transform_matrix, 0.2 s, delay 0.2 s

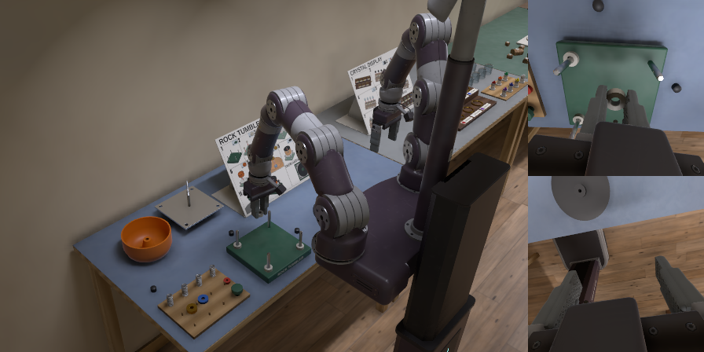R 283 -344 306, -1 0 -100, 0 -100 0, 94. L 463 56 140, 0 1 -100, -17 -99 -1, 24. Base. Camera -487 1011 1219, 57 -59 -57, -71 -70 0
right matrix: 1.000 0.001 -0.009 0.283 0.001 -1.000 0.003 -0.344 -0.009 -0.003 -1.000 0.306; gripper: 0.094
left matrix: 0.986 -0.166 0.000 0.463 -0.166 -0.986 0.015 0.056 -0.002 -0.014 -1.000 0.140; gripper: 0.024
base: 0.000 0.000 0.000

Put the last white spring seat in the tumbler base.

right matrix: 1.000 0.000 -0.009 0.283 0.000 -1.000 0.004 -0.344 -0.009 -0.004 -1.000 0.306
left matrix: 0.995 -0.105 -0.002 0.476 -0.105 -0.995 0.004 -0.001 -0.002 -0.003 -1.000 0.140; gripper: 0.018
